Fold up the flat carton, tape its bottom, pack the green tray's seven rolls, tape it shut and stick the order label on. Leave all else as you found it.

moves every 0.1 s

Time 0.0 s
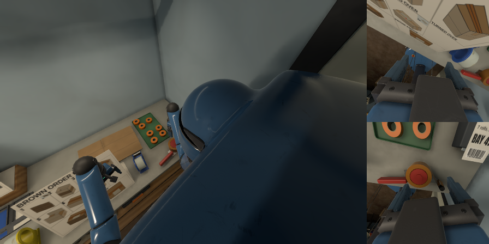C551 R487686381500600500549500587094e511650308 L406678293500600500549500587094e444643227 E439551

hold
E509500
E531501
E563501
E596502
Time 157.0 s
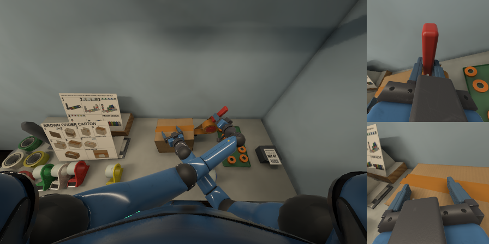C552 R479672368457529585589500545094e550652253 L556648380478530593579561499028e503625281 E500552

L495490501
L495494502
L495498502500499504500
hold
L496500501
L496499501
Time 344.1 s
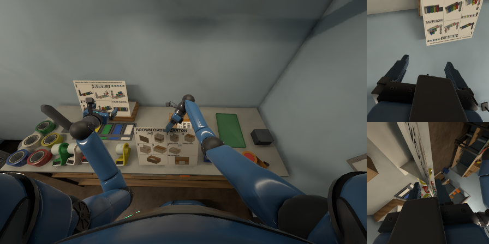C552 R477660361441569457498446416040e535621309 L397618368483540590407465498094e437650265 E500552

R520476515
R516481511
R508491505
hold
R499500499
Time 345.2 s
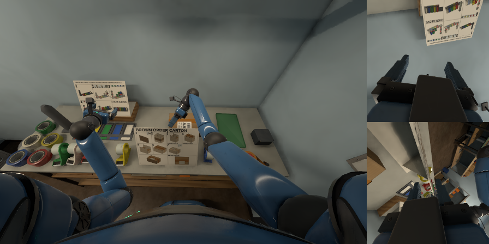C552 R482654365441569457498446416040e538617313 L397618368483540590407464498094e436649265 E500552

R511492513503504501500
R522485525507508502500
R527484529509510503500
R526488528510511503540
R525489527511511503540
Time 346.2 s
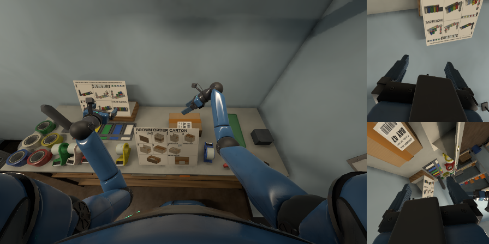C552 R507642390428569505470475408094e554624310 L397618368483540590407465498094e437649265 E500552

R533486519512511502500
R534486518512511502500
R533486517511512502500
R530487516510511502500
R519492509507506502500
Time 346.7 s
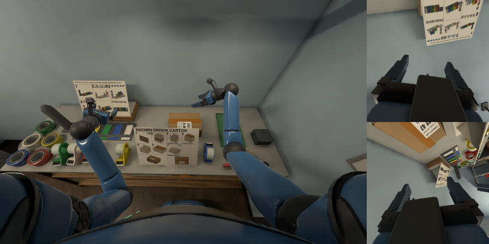C552 R525635400430562535451493413094e561628306 L397618368483540590407465498094e436649265 E500552

hold
hold
hold
hold
R500500500
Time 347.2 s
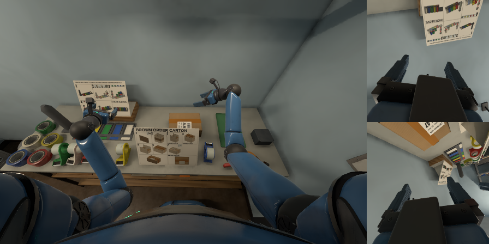C552 R527634400430561537450495414094e562629305 L397618368483540590407465498094e437649265 E500552

hold
hold
hold
hold
hold
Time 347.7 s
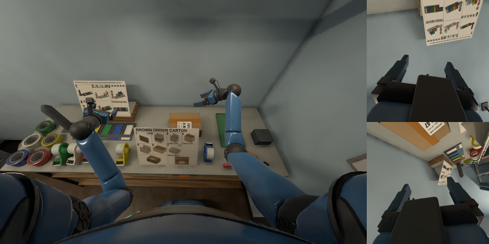C552 R527634400430561537450494414094e562629305 L397618368483540590407465498094e437649265 E500552

hold
hold
hold
hold
hold
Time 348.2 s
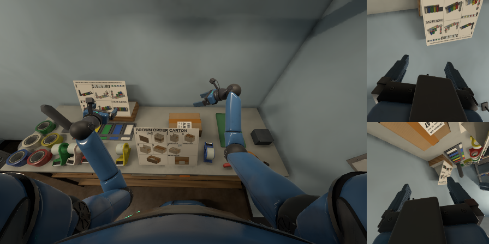C552 R527634400430561537450494414094e562629305 L397618368483540590407465498094e437649265 E500552

done
